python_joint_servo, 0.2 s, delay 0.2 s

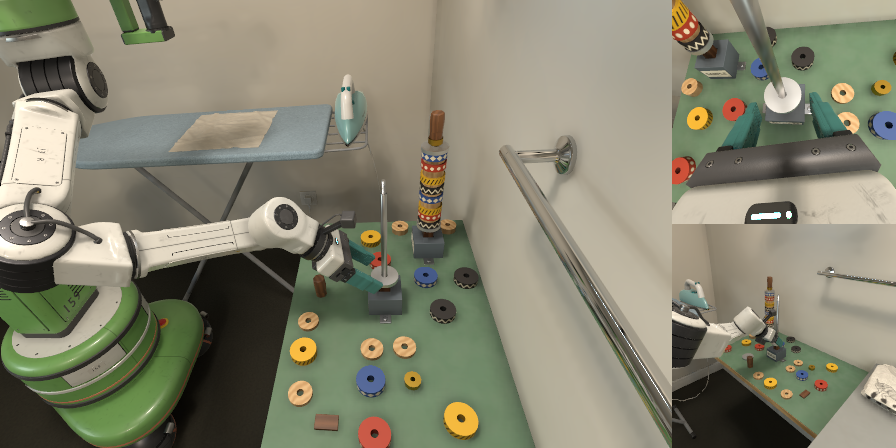R joints 76 75 -120 110 21 -36 -119, 890 -149 102, 71 12 -69, 18 -98 0, 68. Torso joints 386. Base. Camera 905 -668 640, -11 78 -62, 99 7 -9
arm.servo_j([1.330, 1.306, -2.094, 1.928, 0.368, -0.626, -2.077])
arm.gripper.move(0.068)
torso.move(0.386)
base.move(0.000, 0.000, 0.000)

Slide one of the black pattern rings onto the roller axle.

arm.servo_j([1.398, 1.205, -2.069, 2.075, 0.229, -0.938, -1.912])
arm.gripper.move(0.064)
base.move(0.000, 0.000, 0.001)
